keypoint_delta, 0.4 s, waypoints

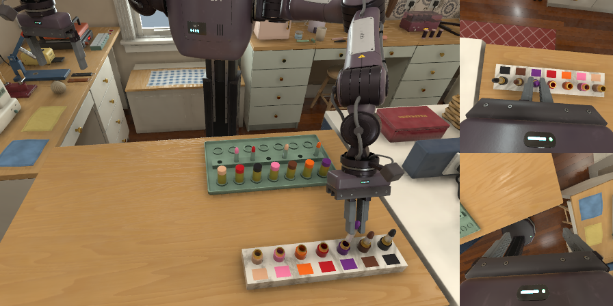R -444 317 718, 0 100 0, -98 0 18, 110. L 268 497 333, 6 88 -48, -99 0 -12, 12. Base. Camera 1500, 1 66 75, 100 -1 0

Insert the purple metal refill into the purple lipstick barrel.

R500500500500500500500500500 L500508500512500501488500499 B500500500
